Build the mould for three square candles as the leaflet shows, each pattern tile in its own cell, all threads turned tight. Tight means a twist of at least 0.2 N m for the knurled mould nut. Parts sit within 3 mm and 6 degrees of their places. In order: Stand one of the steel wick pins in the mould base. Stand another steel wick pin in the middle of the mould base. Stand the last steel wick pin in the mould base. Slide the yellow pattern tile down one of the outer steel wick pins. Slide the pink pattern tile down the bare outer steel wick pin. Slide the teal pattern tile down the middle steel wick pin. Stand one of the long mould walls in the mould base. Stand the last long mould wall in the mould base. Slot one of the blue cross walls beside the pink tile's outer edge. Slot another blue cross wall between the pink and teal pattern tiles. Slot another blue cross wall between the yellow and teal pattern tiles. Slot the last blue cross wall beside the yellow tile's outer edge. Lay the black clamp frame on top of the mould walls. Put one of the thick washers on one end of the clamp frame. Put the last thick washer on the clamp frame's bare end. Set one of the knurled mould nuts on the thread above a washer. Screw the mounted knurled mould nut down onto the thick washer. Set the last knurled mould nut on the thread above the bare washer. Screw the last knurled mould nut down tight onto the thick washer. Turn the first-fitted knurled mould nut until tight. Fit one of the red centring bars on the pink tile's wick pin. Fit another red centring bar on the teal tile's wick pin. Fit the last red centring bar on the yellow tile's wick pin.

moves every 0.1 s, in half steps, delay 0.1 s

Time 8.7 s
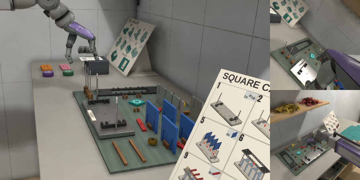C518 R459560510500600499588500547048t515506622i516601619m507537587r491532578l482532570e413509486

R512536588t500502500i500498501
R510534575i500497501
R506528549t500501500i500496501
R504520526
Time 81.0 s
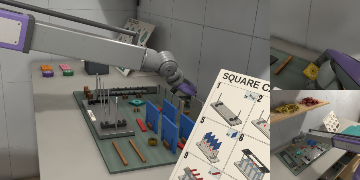C518 R550600524489591539597500526031t516513622i515582623m506536587r491531578l482532570e507550485

hold
Ri500494500
Ri500495500
Rt499500500i500501500
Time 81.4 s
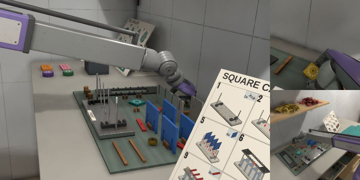C518 R550600524489591539597500526027t516514622i515576623m506536587r491531578l482532570e507550485

Rt500505500i501497500m500500499
Rt500509499i501491499m500498496r500499496l501499497
Rt500513498i501487499
Ri500489499m500498496r500499496l502499496
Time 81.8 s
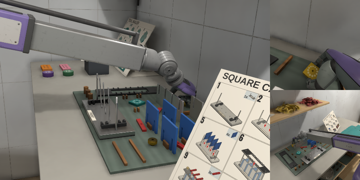C518 R550600524489591539597500526025t516514622i515574623m506535583r492530575l482531567e507550485

Rt500514498i501488499m500498496r500499496l502500496
Rt500515498m500498496r500499496l502500496
Ri501487498m501499496r500499496l501499496
Rm501499496r500499496l501499496
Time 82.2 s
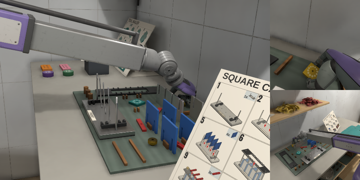C518 R550600524489591539597500526024t516514622i515573623m506533579r492529572l484531563e507550485

R500502500i501488498m500499496r500499496l500499496
Rm500499496r500499496
R500498500m500499496r500499496l500500498
R500492500
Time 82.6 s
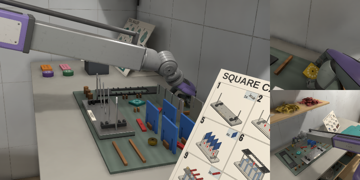C518 R550600524489591539597500526023t515514622i515573623m507532574r492528568l483530559e507550485

R500476500m500500497r500500497l501501499
R499456498
R499434498
R499418498t502515497m500501498r500500497
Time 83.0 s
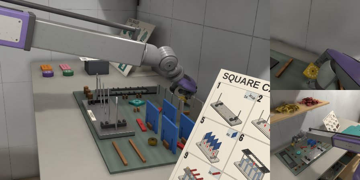C518 R550593525490591539597500526023t514515622i515574623m507532572r492528566l484531557e506543485

R498410500
R499414498
R499434498
R499456498
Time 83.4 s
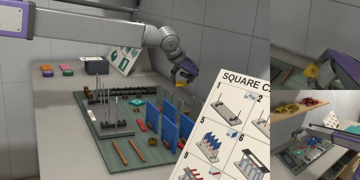C518 R550576524490591539597500526023t515516622i515574623m507533570r492528565l484531557e506529485

R498480500
R500490500
hold
hold
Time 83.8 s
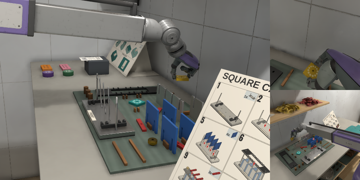C518 R550574525490591539597500526023t515516622i515574623m507533570r492528565l484531557e506527485

R499498498
B496500500
B484502500
B469505500
B460507500
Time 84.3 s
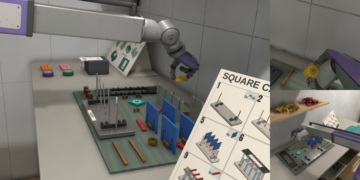C518 R546575523490591539597500526023t515516622i515574623m507533570r492528565l484531557e499527483

B461506500
B472504500
B488502500
hold
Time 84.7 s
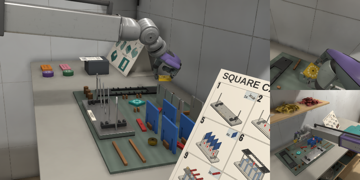C518 R531574519490591540597499526023t515516622i515574623m507533570r492528565l484531557e488527479

hold
hold
hold
hold
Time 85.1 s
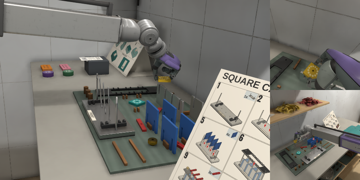C518 R532574519490591539597500526023t515516622i515574623m507533570r492528565l484531557e488527479

hold
R497496497
R492494492500504500500
R485494486500510500500
R473490477500520500500
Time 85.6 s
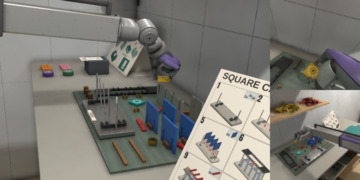C518 R531574518491591540597500523023t515516622i515574623m507533570r492528565l484531557e486527479

R459488465500528500500
R449484458500534500500
R444484453500536500500
R444484453500538500500
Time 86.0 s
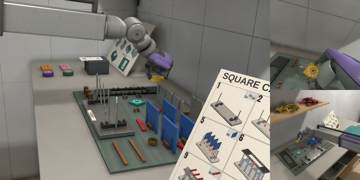C518 R523572511499591541600500504023t515516622i515574623m507533570r492528565l484531557e471524476

R444484453500540500500
R444484453498540500500
R444484453498540500500
R444484453500540500500
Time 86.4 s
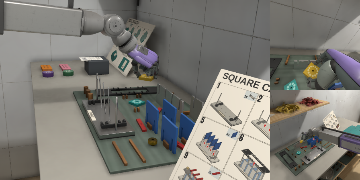C518 R513569502510591540597499477023t515516622i515574623m507533570r492528565l484531557e455522474

R442484452500540500500
R443486450498538501500
R444486453498540501500
R444486453500540502500
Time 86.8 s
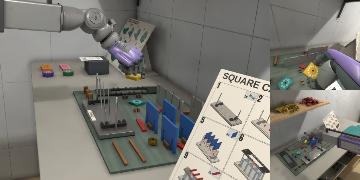C518 R502566492520591536587499451022t515516622i515574623m507533570r492528565l484531557e442519473

R444486453500540500500
R444488453500540500500
R445492455498540501500
R446496453500540502500
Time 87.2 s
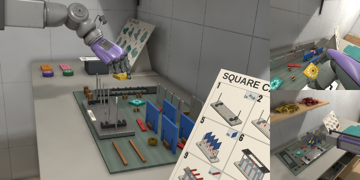C518 R490563481531591528568500427022t515516622i515574623m507533570r492528565l484531557e431517473

R446498453500540502500
R445498455500540502500
R447500456498538501500
R455504459498534501500
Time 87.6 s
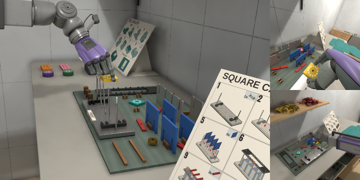C518 R479563472537591519546500411022t515516622i515574623m507533570r492528565l484531557e423517473

R463510468500526502500
R476512479500518502500
R488510491
R497506497
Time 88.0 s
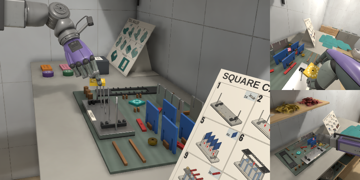C518 R474565467539591514534500406022t515516622i515574623m507533570r492528565l484531557e421519472

hold
R499500498
hold
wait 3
R506500501500496500500
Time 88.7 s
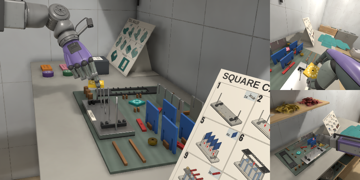C518 R474566467538591513533500406022t515516622i515574623m507533570r492528565l484531557e421519472

R513500505500492500500
R522500510502486500500
R528500513502480500500
R529500514502478499500
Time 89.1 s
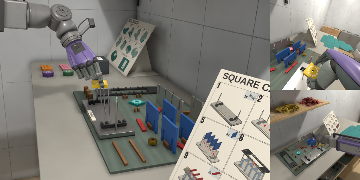C518 R478566470537591517542500409022t515516622i515574623m507533570r492528565l484531557e423519472

R529502514500478498500
R522504510500484500500
R513506505500490500500
R504508501502494500500
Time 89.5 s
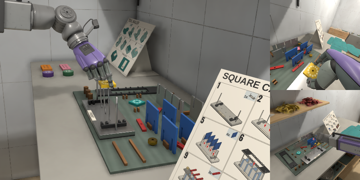C518 R482567472534591521552500415022t515516622i515574623m507533570r492528565l484531557e426520471

R502510499
R500508498
R499506498500500498500
hold
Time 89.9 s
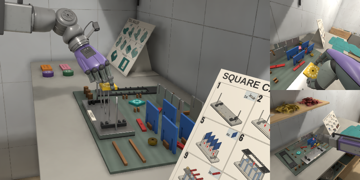C518 R483569472534591523553501415022t515516622i515574623m507533570r492528565l484531557e426522470

hold
Rt503514498r499501498
hold
hold
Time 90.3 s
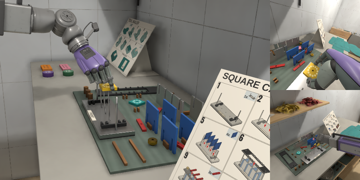C518 R483569472535591523553501415023t516516622i515574623m507533570r492529565l483531557e426522470

R500504498
R500510498
R505520495502500500500t500514497
R508530494504500501500
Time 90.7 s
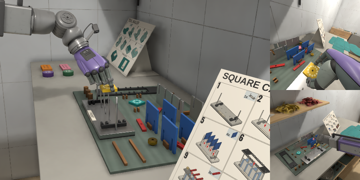C518 R483572472535591523553501415023t517516622i515574623m507533570r492529565l483531557e426524470

R508536494
R506538493504500501500
R503540495
R501542496
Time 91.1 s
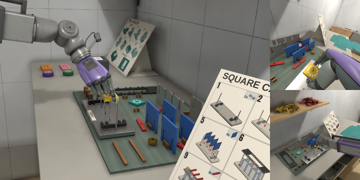C518 R485581471534591525553503415023t516516622i515574623m507533570r492529565l483531557e428530469

R499544498
R498542500
R498534500
R500524500
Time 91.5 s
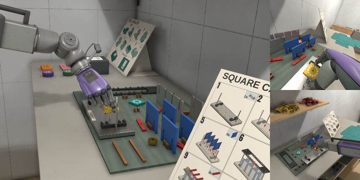C518 R484588471534591525553503415023t516516622i515574623m507533570r492529565l483531557e428537469

R500512498
hold
hold
hold
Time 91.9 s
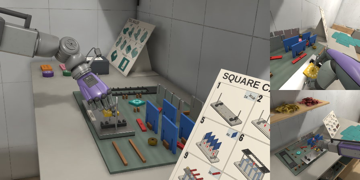C518 R485590471534591525553503415023t516516622i515574623m507533570r492529565l483531557e428539469

hold
R499502498
R499508498
R498514500500500502500
R498516500
